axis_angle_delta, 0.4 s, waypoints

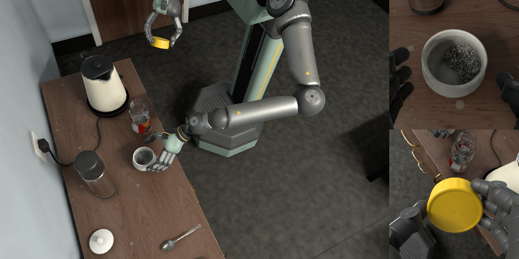R 497 132 322, 40 41 -82, 85 -50 17, 59, tips 0 -37 145, 23 27 147, 0 39 147, -23 33 147. L 662 413 61, 76 -11 -64, -16 -99 -2, 99, tips 0 59 145, 23 -58 147, 0 -58 147, -23 -57 147. Camera 749 860 1009, -26 -44 -86, -90 42 5

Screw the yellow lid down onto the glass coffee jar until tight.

right position: 0.0 0.0 0.0; gripper: 4.4; thumb: 0.0 2.5 -0.6; index: 0.0 -1.4 -0.4; middle: 0.0 -1.4 -0.2; ring: 0.0 -1.5 -0.3
left position: -4.9 -1.6 4.6; rotation: -0.22 -0.98 0.02 4.5; gripper: 10.9; thumb: 0.0 0.5 0.0; index: 0.0 -0.5 0.0; middle: 0.0 -0.5 0.0; ring: 0.0 -0.6 0.0
